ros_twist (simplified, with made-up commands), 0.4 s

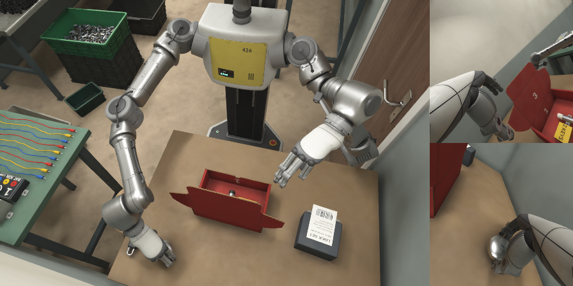R 823 -84 870, 0 0 -100, 50 87 0, 59, tips 13 19 134, 25 99 138, 6 89 135, -11 47 60. L 589 262 1170, 33 -21 -92, -78 48 -39, 85, tips 10 0 134, 25 -102 135, 7 -102 136, -11 -43 71. Base. Camera 925 203 1808, -49 -21 -84, -28 96 -7

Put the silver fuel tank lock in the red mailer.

right_twist: {linear: {x: -0.032, y: -0.022, z: 0.138}, angular: {x: 0.00, y: 0.00, z: -0.09}}
right_gripper: {position: 0.043}
right_thumb: {thumb_x: -0.002, thumb_y: -0.003, thumb_z: 0.001}
right_index: {index_x: 0.000, index_y: -0.006, index_z: 0.000}
right_middle: {middle_x: 0.000, middle_y: 0.000, middle_z: 0.000}
right_ring: {ring_x: 0.000, ring_y: 0.000, ring_z: 0.000}
left_twist: {linear: {x: 0.000, y: 0.002, z: 0.000}, angular: {x: 0.00, y: 0.00, z: 0.00}}
left_gripper: {position: 0.085}
left_thumb: {thumb_x: 0.000, thumb_y: 0.000, thumb_z: 0.000}
left_index: {index_x: 0.000, index_y: 0.000, index_z: 0.000}
left_middle: {middle_x: 0.000, middle_y: 0.000, middle_z: 0.000}
left_ring: {ring_x: 0.000, ring_y: 0.000, ring_z: 0.000}
cmd_vel: {linear: {x: 0.000, y: 0.000}, angular: {z: 0.000}}
